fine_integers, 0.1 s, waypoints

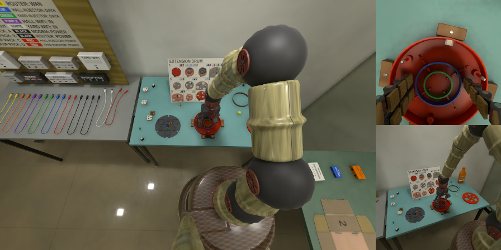R 474 31 24, 2 -1 -100, 17 -99 1, 91. Base. Camera 39 187 856, 45 -4 -89, -8 -100 0
47437,3064,2350,31178,2613,222,9097,0,0,0

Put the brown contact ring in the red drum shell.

47437,3064,2950,31184,2619,242,9101,1,51,-2
